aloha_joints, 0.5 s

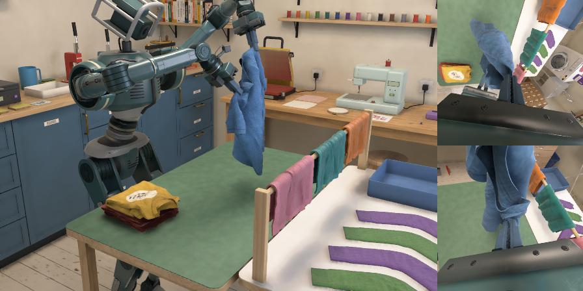R joints 106 26 -85 97 -88 56 -10, 508 57 1183, 38 60 -70, 92 -18 34, 4. L joints 146 33 -116 80 127 -78 -47, 516 155 1325, 41 -23 -88, 91 7 41, 2. Torso joints 420. Base. Camera 1316 -1307 1534, -52 79 -33, 84 55 0
[2.543, 0.583, -2.026, 1.400, 2.210, -1.365, -0.819, 0.02, 1.846, 0.448, -1.491, 1.697, -1.529, 0.975, -0.173, 0.03, 0.420, 0.000, 0.000, 0.000]

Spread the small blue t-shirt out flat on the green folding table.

[2.543, 0.583, -2.026, 1.401, 2.209, -1.364, -0.819, 0.00, 1.847, 0.448, -1.491, 1.697, -1.529, 0.976, -0.173, 0.40, 0.420, 0.000, 0.000, 0.000]
